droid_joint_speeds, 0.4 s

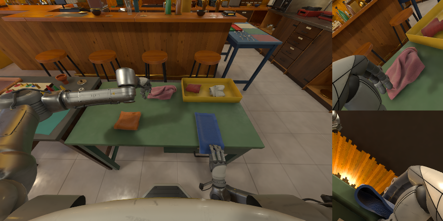R joints -1 48 -72 88 -112 -98 142, 366 -257 793, 100 0 -8, 8 0 100, 31, tips 15 26 134, 25 74 136, 7 73 135, -11 73 132. L joints 61 53 -70 118 34 -67 71, 658 119 948, 9 -3 -100, -96 26 -10, 42, tips 14 -22 134, 25 -80 135, 7 -80 135, -11 -80 131. Torso joints 721. Base. Head 0 50. Camera 131 -1 1415, 64 0 -77, 0 -100 0

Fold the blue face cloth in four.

[-0.01, 0.03, 0.00, 0.07, 0.01, 0.03, -0.03, 0.84, 0.002, 0.012, 0.000, -0.001, -0.016, -0.002, 0.000, -0.014, -0.001, 0.000, -0.016, 0.000, 0.00, 0.00, 0.00, 0.00, 0.00, 0.00, 0.00, 0.60, 0.000, 0.000, 0.000, 0.000, 0.000, 0.000, 0.000, 0.000, 0.000, 0.000, 0.000, 0.000, 0.000, 0.000, 0.000, 0.000, 0.00, 0.00]
